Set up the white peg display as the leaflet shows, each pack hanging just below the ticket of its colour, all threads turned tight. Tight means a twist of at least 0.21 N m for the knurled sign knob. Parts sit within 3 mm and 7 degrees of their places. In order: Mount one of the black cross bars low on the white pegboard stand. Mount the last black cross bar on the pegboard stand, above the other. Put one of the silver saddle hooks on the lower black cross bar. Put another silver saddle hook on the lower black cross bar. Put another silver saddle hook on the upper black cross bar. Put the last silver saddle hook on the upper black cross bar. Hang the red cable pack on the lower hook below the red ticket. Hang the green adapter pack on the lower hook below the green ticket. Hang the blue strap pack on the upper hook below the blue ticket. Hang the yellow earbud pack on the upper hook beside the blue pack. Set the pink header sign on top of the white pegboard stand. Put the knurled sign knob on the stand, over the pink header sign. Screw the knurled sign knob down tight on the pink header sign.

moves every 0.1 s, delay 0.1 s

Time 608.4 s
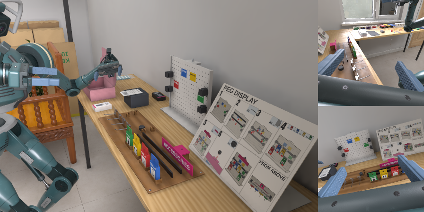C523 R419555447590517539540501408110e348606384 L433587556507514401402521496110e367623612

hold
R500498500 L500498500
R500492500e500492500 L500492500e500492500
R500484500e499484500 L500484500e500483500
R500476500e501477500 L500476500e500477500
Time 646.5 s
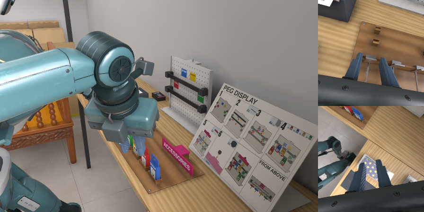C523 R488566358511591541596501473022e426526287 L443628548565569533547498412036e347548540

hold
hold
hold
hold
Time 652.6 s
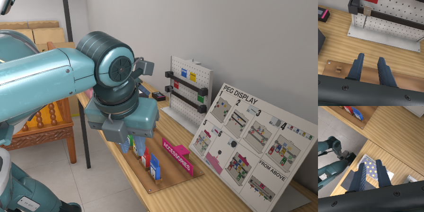C523 R488566358511591541596501473022e426526287 L481604537564571531546498411030e373565542

L468512457
L468512457
L468512457500501499500
L469513459500501499504
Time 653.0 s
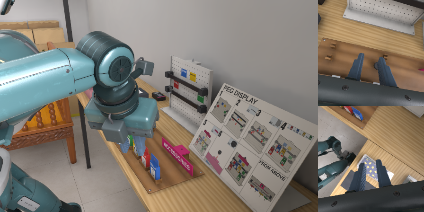C523 R488566358511591541596501473022e426526287 L468609519564570532546498411030e369567541

L474518465
L482523473501500500500
L489523484
L493518493
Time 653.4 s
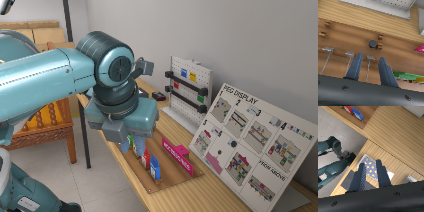C523 R488566358511591541596501473022e426526287 L458617505565569532546499411034e368574539

L496510498
L499504499499501500503
L500500500
L500499501500500500500
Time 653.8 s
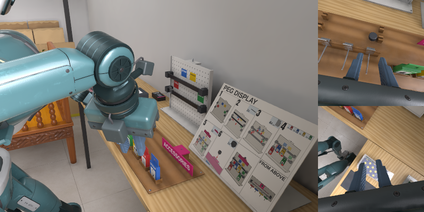C523 R488566358511591541596501473022e426526287 L457620504565569532545498411037e367574539

hold
hold
hold
L503503501
L506506502
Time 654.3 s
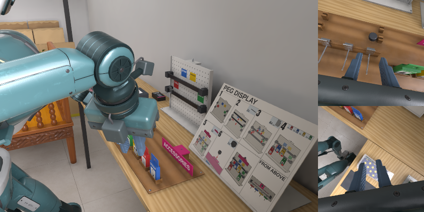C523 R488566358511591541596501473022e426526287 L457620504565569532545498411037e367574539

L510510505
L513513507500499500500
L513513506
L511511505
